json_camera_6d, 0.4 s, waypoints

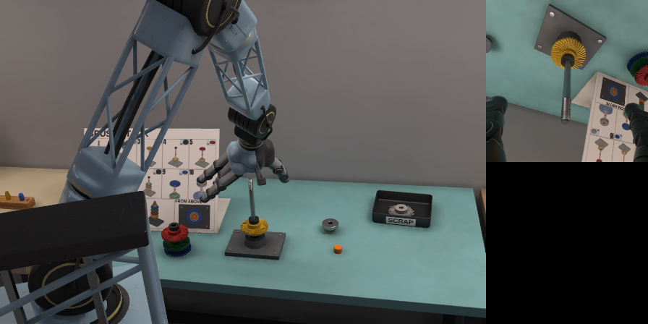R 18 54 1547, -1 58 81, -98 17 -13, 152, tips 0 -93 176, 30 124 157, 0 91 178, -30 122 159. Camera 975, -8 -88 -47
{"arm": {"position": [0.018, 0.054, 1.547], "rotation": [0.213, 0.796, -0.566, -0.977, 0.170, -0.129], "gripper": 0.152, "thumb": [0.000, -0.093, 0.176], "index": [0.030, 0.124, 0.157], "middle": [0.000, 0.091, 0.178], "ring": [-0.030, 0.122, 0.159]}}

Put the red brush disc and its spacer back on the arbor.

{"arm": {"position": [-0.017, 0.010, 1.524], "rotation": [0.214, 0.797, -0.565, -0.977, 0.168, -0.134], "gripper": 0.136, "thumb": [0.000, -0.079, 0.176], "index": [0.030, 0.125, 0.157], "middle": [0.000, 0.077, 0.178], "ring": [-0.030, 0.125, 0.157]}}
